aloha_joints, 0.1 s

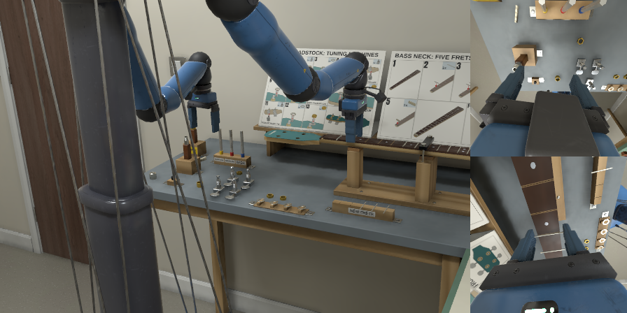R joints -3 42 54 0 -95 -96, 669 -182 186, 0 0 -100, -99 -17 0, 55. L joints 14 19 90 0 -109 -14, 531 328 178, 0 0 -100, 0 -100 0, 94. Torso joints 838. Base. Camera -866 -1021 734, 71 62 -33, 64 -77 -6
[0.243, 0.331, 1.578, 0.000, -1.910, -0.243, 1.00, -0.057, 0.731, 0.934, 0.000, -1.665, -1.682, 0.59, 0.838, 0.000, 0.000, 0.000]

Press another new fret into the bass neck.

[0.242, 0.332, 1.577, 0.000, -1.910, -0.243, 1.00, -0.056, 0.731, 0.917, 0.000, -1.646, -1.683, 0.47, 0.838, 0.000, 0.000, 0.000]
